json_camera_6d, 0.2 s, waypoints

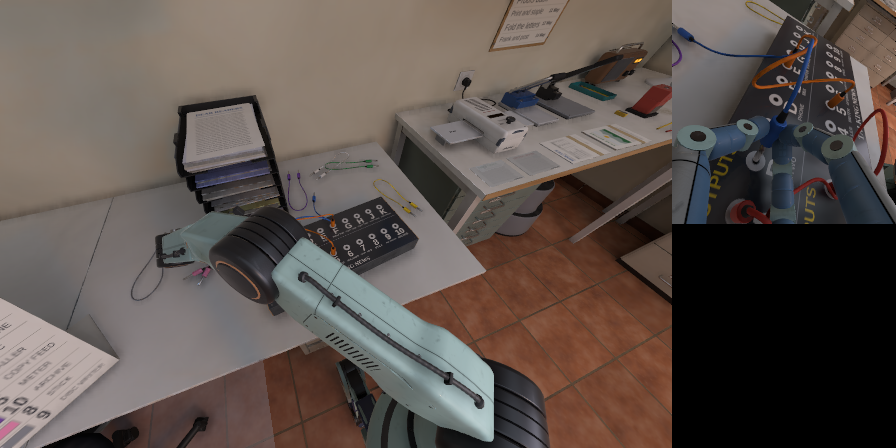R -169 47 667, 81 -5 58, 43 73 -53, 6, tips 0 -23 145, 4 1 145, -6 2 146. Base. Camera 1394, 0 -62 -79
{"arm": {"position": [-0.169, 0.047, 0.667], "rotation": [0.398, -0.681, -0.616, 0.430, 0.731, -0.530], "gripper": 0.006, "thumb": [0.000, -0.023, 0.145], "index": [0.004, 0.001, 0.145], "middle": [-0.006, 0.002, 0.146]}, "base": [0.000, 0.000, 0.000]}

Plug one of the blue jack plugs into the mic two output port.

{"arm": {"position": [-0.168, 0.047, 0.667], "rotation": [0.396, -0.679, -0.618, 0.430, 0.732, -0.529], "gripper": 0.015, "thumb": [0.000, -0.008, 0.139], "index": [-0.016, -0.009, 0.130], "middle": [0.016, -0.010, 0.130]}, "base": [0.000, 0.000, 0.000]}
